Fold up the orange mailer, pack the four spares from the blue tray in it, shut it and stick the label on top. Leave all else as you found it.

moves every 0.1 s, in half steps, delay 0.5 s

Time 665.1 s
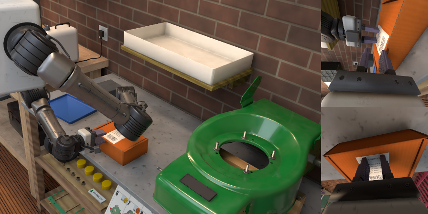C530 R475720578501600500574500432030e488658500 L449715561574514566489599491036e370689596

R501506497 L496500506
R498494494 L500500500500500500500
R492482488
R477484474
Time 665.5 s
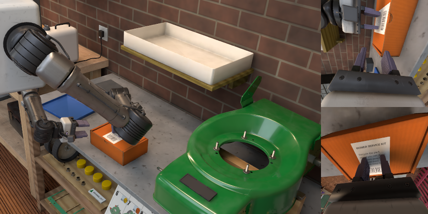C530 R469722573501600500573500432030e488659495 L435714570585520548482598490040e358686615

R466498461
R470516468
R487524485
R497518499
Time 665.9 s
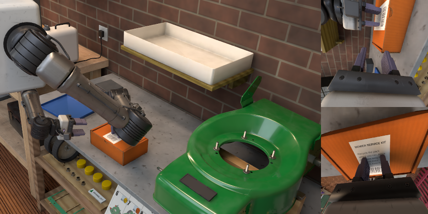C530 R469721572501600500573500432030e488659495 L433713571586521546481598490040e355684619

hold
R500508500
hold
hold
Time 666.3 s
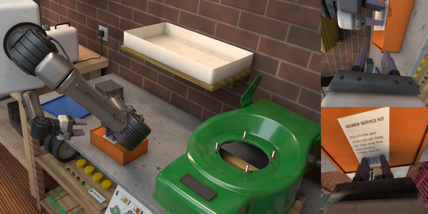C530 R463722566501600500574500432030e487660490 L433713571586521546481598490040e355684619

R500484500
R503458497498500501520
R516430484e530466484
R529416465
R543420444
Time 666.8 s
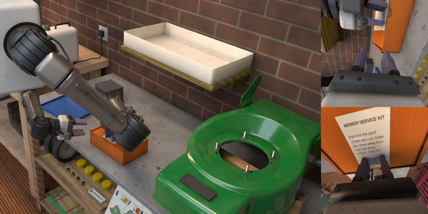C530 R463722566501600501574500432030e486661489 L433713571586521546481598490040e355684619

R553430430
R555438425
R553442430
R539456447
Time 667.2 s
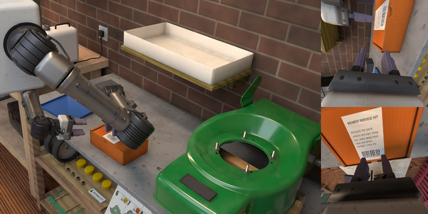C530 R465711563501600500574500432039e490657487 L433713571586521546481598491040e355684619

R525472467
R513484483
R506494494
hold
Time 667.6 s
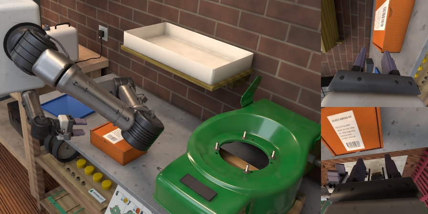C530 R476696548501600500574500432050e496646472 L433713571586521546481598490040e355684619

R500500500
hold
hold
hold
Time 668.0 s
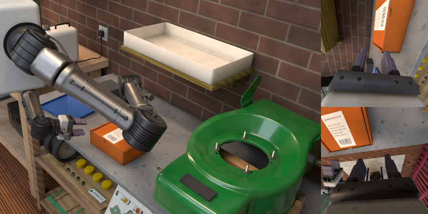C530 R481690542500600500574500432050e498640462 L433713571586521546481598490040e355684619

hold
hold
hold
hold
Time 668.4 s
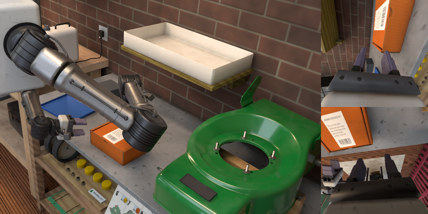C530 R481690542501600500574500432050e498640462 L433713571586521546481598490040e355684619

hold
hold
hold
hold
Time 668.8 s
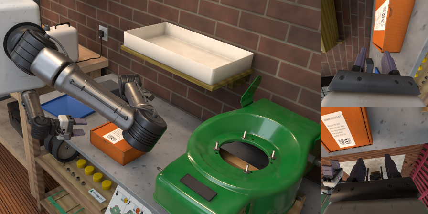C530 R481690542501600500574500432050e498640462 L433713571586521546481598490040e355684619

done
